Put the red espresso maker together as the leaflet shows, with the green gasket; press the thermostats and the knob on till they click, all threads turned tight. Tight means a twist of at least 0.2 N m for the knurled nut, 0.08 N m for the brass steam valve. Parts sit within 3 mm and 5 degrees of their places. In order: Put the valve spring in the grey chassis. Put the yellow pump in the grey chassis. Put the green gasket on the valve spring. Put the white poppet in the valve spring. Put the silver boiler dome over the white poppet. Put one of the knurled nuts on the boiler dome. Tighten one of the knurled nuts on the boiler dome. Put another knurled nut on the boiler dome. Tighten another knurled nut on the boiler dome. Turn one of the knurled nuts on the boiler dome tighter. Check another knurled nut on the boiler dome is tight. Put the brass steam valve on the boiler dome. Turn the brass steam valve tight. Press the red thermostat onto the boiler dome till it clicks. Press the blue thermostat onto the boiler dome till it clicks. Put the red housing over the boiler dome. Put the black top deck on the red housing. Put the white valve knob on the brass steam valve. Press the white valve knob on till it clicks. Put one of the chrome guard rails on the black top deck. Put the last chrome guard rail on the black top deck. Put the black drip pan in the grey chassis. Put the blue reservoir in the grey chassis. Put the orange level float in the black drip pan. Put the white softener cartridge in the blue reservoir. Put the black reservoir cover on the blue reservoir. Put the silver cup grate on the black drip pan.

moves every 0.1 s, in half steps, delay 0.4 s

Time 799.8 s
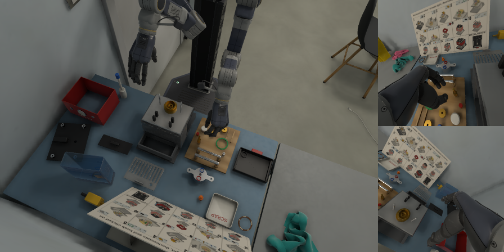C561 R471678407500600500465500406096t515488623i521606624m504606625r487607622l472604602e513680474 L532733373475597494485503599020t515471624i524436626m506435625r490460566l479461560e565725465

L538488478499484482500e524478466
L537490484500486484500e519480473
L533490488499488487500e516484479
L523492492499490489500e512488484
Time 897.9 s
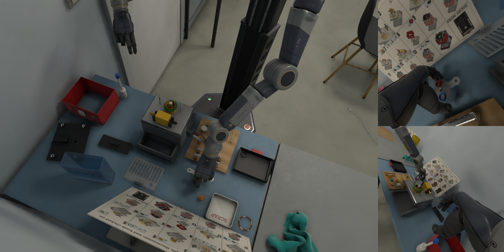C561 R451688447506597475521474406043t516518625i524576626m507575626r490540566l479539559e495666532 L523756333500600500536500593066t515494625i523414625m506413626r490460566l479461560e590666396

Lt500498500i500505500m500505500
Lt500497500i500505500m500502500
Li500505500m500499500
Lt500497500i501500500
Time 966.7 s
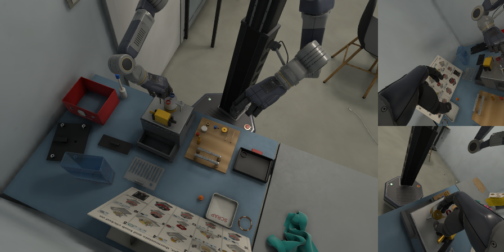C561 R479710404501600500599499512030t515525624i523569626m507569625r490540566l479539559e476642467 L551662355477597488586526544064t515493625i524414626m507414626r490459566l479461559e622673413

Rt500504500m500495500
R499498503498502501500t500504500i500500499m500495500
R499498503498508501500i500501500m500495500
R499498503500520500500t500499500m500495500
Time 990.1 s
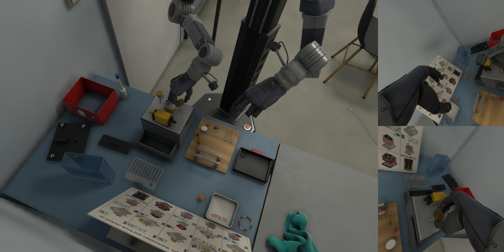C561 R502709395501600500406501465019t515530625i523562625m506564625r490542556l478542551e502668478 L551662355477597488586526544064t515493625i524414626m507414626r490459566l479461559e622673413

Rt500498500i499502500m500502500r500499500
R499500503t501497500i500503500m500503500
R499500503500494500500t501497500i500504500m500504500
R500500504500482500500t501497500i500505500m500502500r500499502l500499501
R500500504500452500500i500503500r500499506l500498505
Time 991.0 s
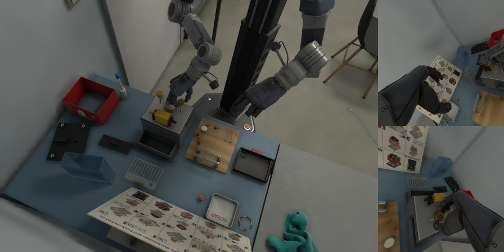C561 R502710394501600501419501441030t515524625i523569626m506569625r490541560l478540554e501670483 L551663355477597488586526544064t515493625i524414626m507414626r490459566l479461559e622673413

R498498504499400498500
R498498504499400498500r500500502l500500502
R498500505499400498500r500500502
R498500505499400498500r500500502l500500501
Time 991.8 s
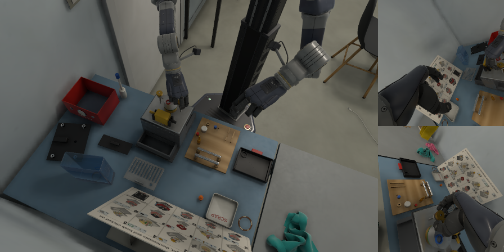C561 R502710396500600501548501412029t515525624i523569626m506568625r490540565l479538559e480661494 L551662355477597488586526544064t515493625i524414626m507414626r490459566l479461559e622673413

R503496501499400498500e512440392
R500496500500400500500
R500496500498404501500
R501496502499438498500
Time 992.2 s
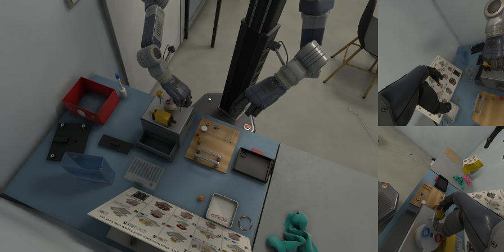C561 R502710396500600500598500479029t515525624i524569626m507569626r490540566l479539559e476650476 L551662355477597488586526544064t515493625i524414626m507414626r490459566l479461559e622673413

hold
hold
hold
hold
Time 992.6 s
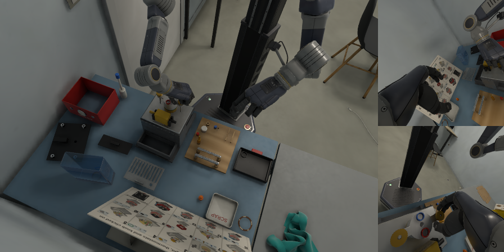C561 R502709395501600500594499534029t515525624i524569626m507569626r490540566l479539559e484639455 L551663355477597488586526544064t515493625i524414626m507414626r490459566l479461559e622673413

hold
hold
R502502503
hold
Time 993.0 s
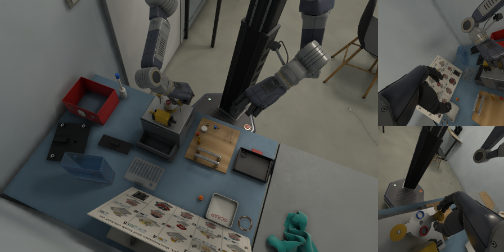C561 R501709396501600500594499534029t515525624i524569626m507569626r490540566l479539559e484639455 L551662355477597488586526544064t515493625i524414626m507414626r490459566l479461559e622673413

hold
hold
R499498503t500504501i500494500m500494500
hold
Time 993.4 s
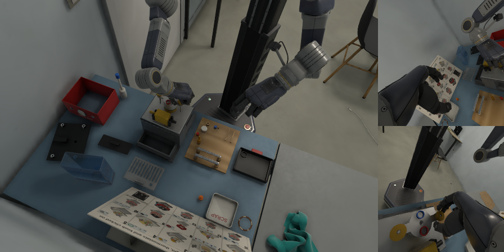C561 R501710395501600500594499534029t515525624i524569626m507569626r490540566l479539559e484639455 L551662355477597488586526544064t515493625i524414626m507414626r490459566l479461559e622673413

Rt500504500i500494500m500497500
R499498503498502501500t500506500i500499500m499500499
R498498504498508501500t500506500
R498498504500520500500t500502499i500496499m500496499
R500500504500552500500t500505498i499493498m500493498r500500499l500501499e468524553
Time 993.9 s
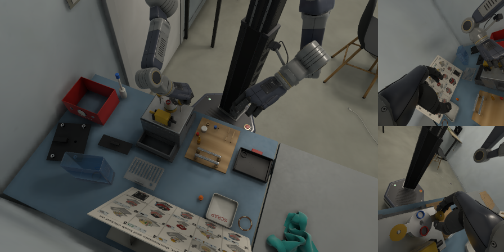C561 R502710395501600500594499534022t515528625i524564626m507566626r490540566l479539559e484639455 L551662355477596488586526544064t515493625i524414626m507414626r490459566l479461559e622673413

R501500506501584502500t501508496i499491497m500491497r500500497l501500497
R500500504500598500500t501510497l501501497
R499500503500600500500t502510497i499493498r500500497e480552603
R498498504500600500500r500500497l501500498
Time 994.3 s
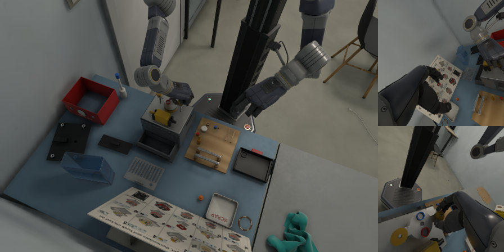C561 R502710396500600500600500506020t515530624i524563626m507566626r490540565l478539559e480642462 L551662355477597488586526544064t515493625i524414626m507414626r490459566l479461559e622673413

R499500503500600500500l500500498
R499500503498600501500m500492498r500500497l500500498
R499498503498598501500
R499498503500596500500r500500497l500501498
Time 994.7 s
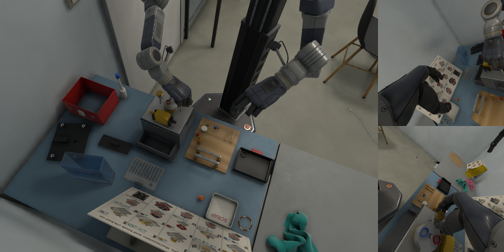C561 R502710396500600501576500435018t515531624i525562625m506566625r490540561l479540556e475654484 L551662355477597488586526544064t515493625i524414626m507414626r490459566l479461559e622673413

R500500500500594500500
R500498500501596502500
R498498501501600502500r499501498l500501498e560528480
R498500501501600502500
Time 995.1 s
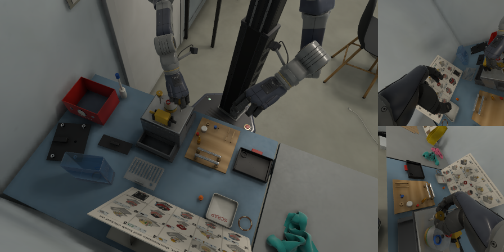C561 R503710396501600501521500402018t515531624i525562625m507565626r491540559l479540554e484664497 L551662355477597488586526544064t515493625i524414626m507414626r490459566l479461559e622673413

R498498501501600502500
R498498501501600502500r500502499e516488422
R498498501499598503500
R498498501499566503500
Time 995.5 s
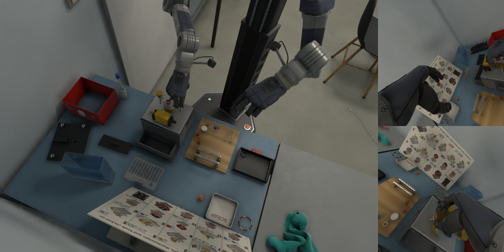C561 R503710395502600501441501419018t516530624i525562625m507565626r490541556l478541551e497671494 L551662355477597488586526544064t515493625i524414626m507414626r490459566l479461559e622673413

R499496503500526500500
hold
hold
hold
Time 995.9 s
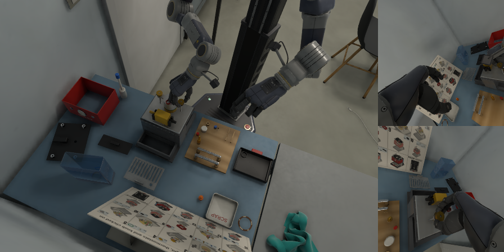C561 R502710394500600500406500465018t515529624i524561625m507564626r490543556l478541551e501668479 L551663355477597488586526544064t515493625i524414626m507414626r490459566l479461559e622673413

R499498503t501510497i499496499m499495498
Rt500504499i499498499m500498499
Rt500499500i500501500m500501500
R500498504500498500500t500498500i500502500m500502500
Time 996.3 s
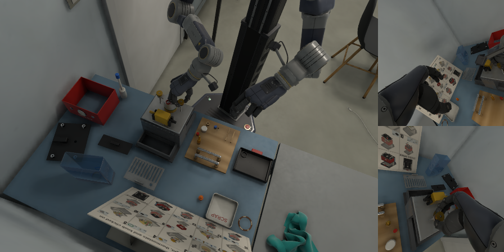C561 R502710394501600500406501466019t515529624i524561625m506564626r490543556l478541551e501668478 L551662355477597488586526544064t515493625i524414626m507414626r490459566l479461559e622673413

R500500504500492500500t500497500i500503500m500503500
R500500504500480500500t500497500i500504500m500504500
R500500504500448500500t500497500
R500500504500418500500t500499500i500504500r500499502l500499501e480516571
R501500506499404498500r500497503l501497503
R501498506499400498500r500498506l500498505e475502565
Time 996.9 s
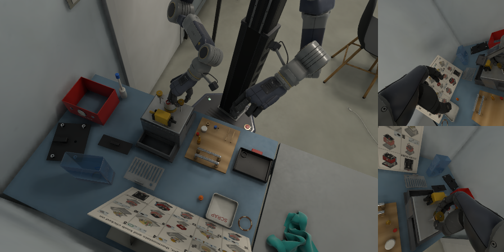C561 R502710395501600501409501458025t515526624i524564625m507567626r490543556l478541551e501669480 L551662355477597488586526544064t515493625i524414626m507414626r490459566l479461559e622673413

R500498504497398499500r500499504
R499498503497400499500r500500503l500500503
R499498503499402498500r500500502l500501503
R498500504499404498500r500500502
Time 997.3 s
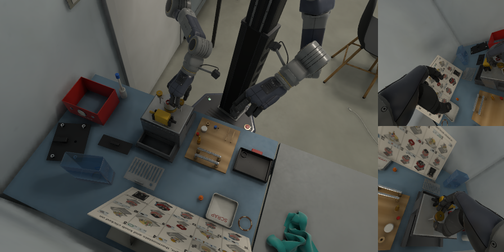C561 R503710395501600501448502415029t515525624i524568625m507569626r490541558l479539553e496671495 L551662355477596488586526544064t515493625i524414626m507414626r490459566l479461559e622673413

R496498505499406498500r500500502l501500502
R498498504501406497500r500500502
R499496503501402497500r500500502
R501496502499400498500i499500500r500500502l500500501
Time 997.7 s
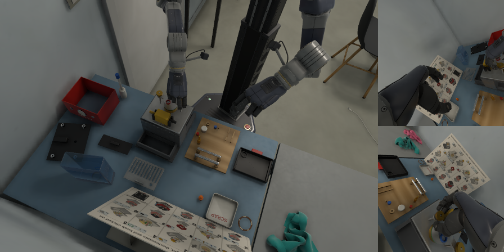C561 R502710396500600501522501402029t515525624i524568625m507569626r490540562l478539557e482663496 L551662355477597488586526544064t515493625i524414626m507414626r490459566l479461559e622673413

R502496499499400498500m500499499
R502496499499400498500
R500496500499400498500m500498499e532438385
R500496500499402498500m500499500
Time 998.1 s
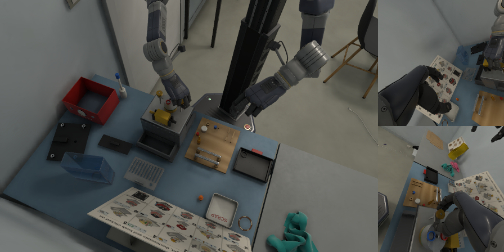C561 R501710396499600501582501442030t515525624i524569625m507570626r490540565l479539559e475652482 L551662355477597488586526544064t515493625i524414626m507414626r490459566l479461559e622673413

R501494502500434500500
R502496503500476500500
hold
hold
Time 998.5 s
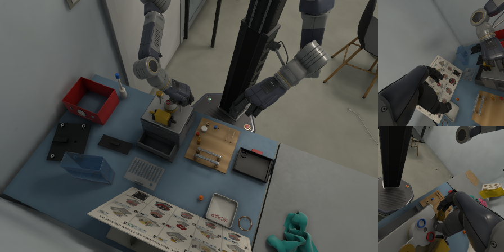C561 R501710395501600500597499525030t515525624i523569625m507569625r490540566l479539560e482640458 L551662355477597488586526544064t515493625i524414626m507414626r490459566l479461559e622673413

hold
hold
Rt500505500i500496500m500495500
hold
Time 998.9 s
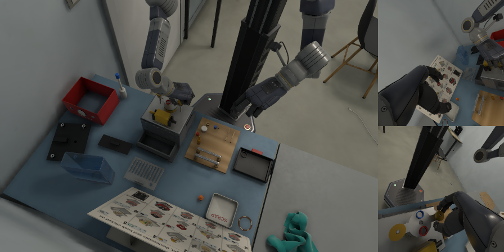C561 R501709395501600500594499535029t515525624i523569625m507568625r490540566l479539560e484638455 L551662355477596488586526544064t515493625i524414626m507414626r490459566l479461559e622673413

Ri500496500m499500500
Rt500504500i500496500m500501499
Rt500504500i500498500
R499500503t500501500i500501500
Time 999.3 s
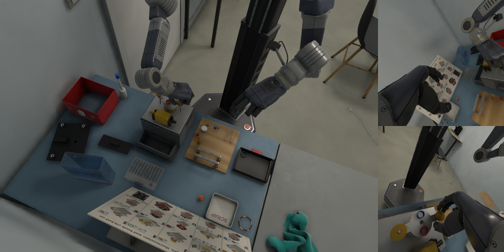C561 R501710395501600500594499535026t515527624i523567625m507567626r490540566l479539560e484638455 L551662355477597488586526544064t515493625i524414626m507414626r490459566l479461559e622673413

Rt500503499i500498499m500497500
Rt501506498i499495499m500495499r500500497l500500497
Rl501500497
Ri499495499r500500497
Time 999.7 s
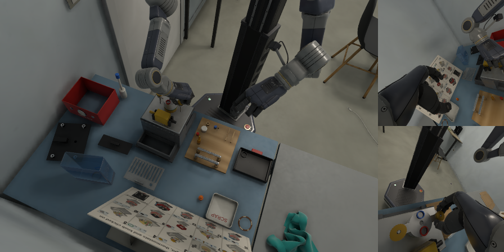C561 R501710395501600500594499535022t515530625i524566626m507568625r490540566l479539560e484638455 L551662355477597488586526544064t515493625i524414626m507414626r490459566l479461559e622673413

R500498504500504500500r500500497l501501498
R500498504500510500500t500506499r500500497l501500498
R499500503500528500500l500500498
R500500504501562502500r500500497l500500498
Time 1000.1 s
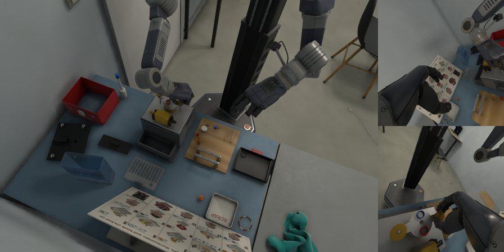C561 R501710395501600500594499535020t515531624i523564626m507567625r490540563l479539557e484638455 L551662355477597488586526544064t515493625i524414626m507414626r490459566l479461559e622673413

R500500504499588503500e452546598
R500500504498598501500t501508498i499495499m499495499r500501497l500501498
R500500504499600498500t501509497l500501498
R499500503500600500500t502510497i499494498m499494498e496544594
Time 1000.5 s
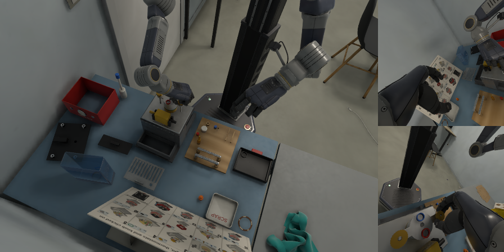C561 R502710396500600501600500510020t515531624i524564625m507566625r490540560l479540554e479643463 L551662355477596488586526544064t515493625i524414626m507414626r490459566l479461559e622673413

R499502503501600502500r499501499l500501499
R501502502500596500500t501508498l500501499
R500500500500592500500m500494498r499501499
R500500500500590500500r500502499
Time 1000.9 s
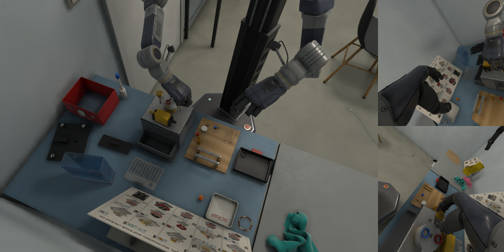C561 R502710396500600501579500439019t515532624i524564626m506567625r491541557l479541552e474653485 L551662355477597488586526544064t515493625i524414626m507414626r490459566l479461559e622673413

R500500500498590501500
R498500501499594503500
R497500499501598502500
R497500499501600502500e546516455
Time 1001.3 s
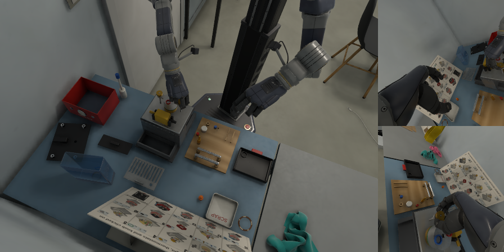C561 R503710396501600501511500401019t516531624i524564625m506566625r490542556l478542551e482663497 L551662355477597488586526544064t515493625i524414626m507414626r490459566l479461559e622673413

R497500499501602502500t499508498i499496499m500496499
R496498500501602502500t499509497i499495499
R496498500499596503500t500510497e516480415
R498498501499560503500t500511497
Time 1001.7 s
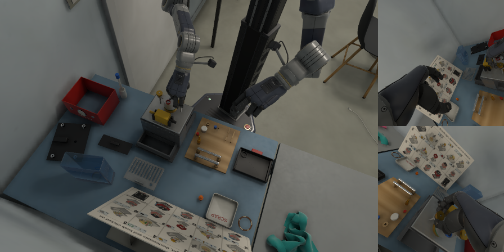C561 R503710395501600501440501420019t516531624i524563625m506566625r490543556l478542551e496671493 L552662355477597488586526544064t515493625i524414626m507414626r490459566l479461559e622673413

R498498504500522500500i500497499
hold
hold
Rt501509498m500497499
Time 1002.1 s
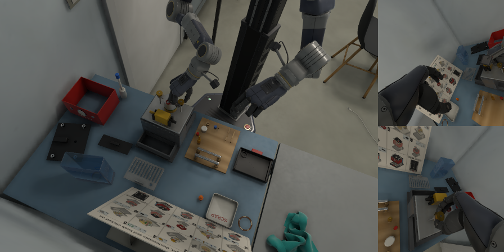C561 R503710394500600500407500464019t514530624i523562625m506565625r490543556l478542551e500668478 L551663355477597488586526544064t515493625i524414626m507414626r490459566l479461559e622673413

Rt500504499i500499500m500499500
Rt500499500i500501500m500501500
R498500504500498500500t500498500i500502500m500502500
R499500503500492500500t500497500i500503500m500504500
R500500504500480500500i500503500m500503500
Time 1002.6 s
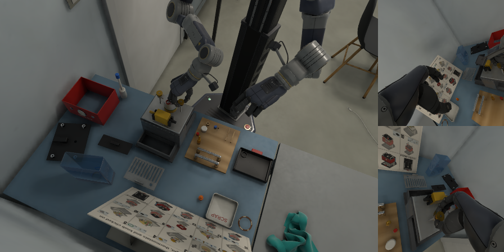C561 R502710395500600500406501465021t515529624i524563625m506566625r490543556l478542551e500668478 L551662355477597488586526544064t515493625i524414626m507414626r490459566l479461559e622673413

R500500504500448500500m500501500
R500500504499416498500e481516573
R501500506499402498500
R501498506499400498500t500499500i500501500r500499502l500499501e472500564
R500498504497400499500i500502500r500500504l501497503
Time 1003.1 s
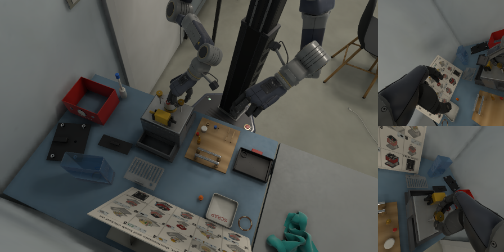C561 R502710395500600501411500454027t515526624i524566625m506569625r490543556l478542551e499669483 L551662355477597488586526544064t515493625i524414626m507414626r490459566l479461559e622673413

R499498503497400499500r500499504l500499504
R499498503499402498500r500498506l500499503e419450503
R498498505499404498500r500498505l500500502
R498498504499406498500r500500503l500500502
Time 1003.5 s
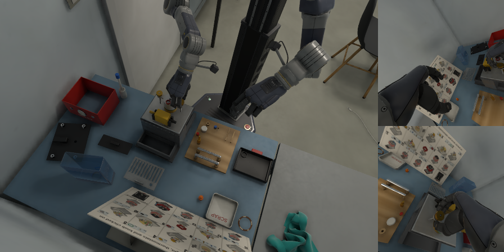C561 R502710395501600501466501406027t515526624i524567625m506568625r490542557l478541552e492669497 L551662355477596488586526544064t515493625i524414626m507414626r490459566l479461559e622673413

R498498504499408498500r500500502
R499496503499406498500r500500502l501500502
R500496500499402498500
R502496499501400497500l500500502
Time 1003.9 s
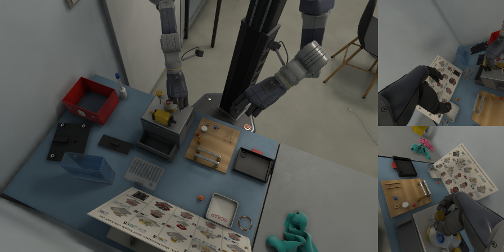C561 R502710396500600501547501412029t515525624i524568625m506568625r490541564l478540556e477658494 L551662355477597488586526544064t515493625i524414626m507414626r490459566l479461559e622673413

R500496500499400498500l500500502
R501496502499400498500
R501498502500402500500
R501496502499432498500
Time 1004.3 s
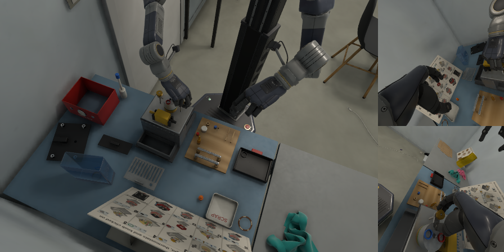C561 R501710396500600501594500466029t515525624i524569625m506569625r490541566l479540558e474648477 L551662355477597488586526544064t515493625i524414626m507414626r490459566l479461559e622673413

R501496502500472500500
hold
hold
hold
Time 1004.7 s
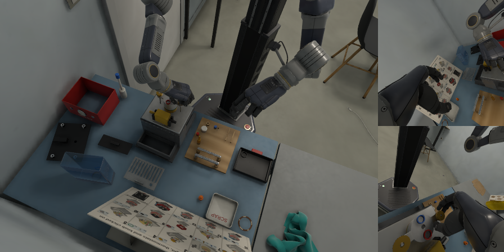C561 R502710395501600500595499532029t515525624i524569625m506569625r490541566l478540559e483639456 L551662355477597488586526544064t515493625i524414626m507414626r490459566l479461559e622673413

hold
Rt500505500i500496500m500495500
hold
R500500504t500505500i500496500m500499500
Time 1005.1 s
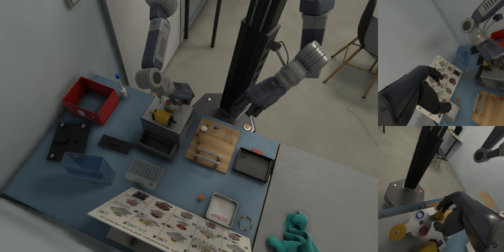C561 R501710395501600501594499535029t515525624i524569625m506568625r490541566l478540559e484638455 L551662355477597488586526544064t515493625i524414626m507414626r490459566l479461559e622673413

R498500505498502501500t500505500i500496500m500501499
R498500504498508501500t500499500i500496501e491496508
R500500504500520500500t501502499i499499500m500496499
R500500504500552500500t501506498i499498499m500493499r500500498l500500498
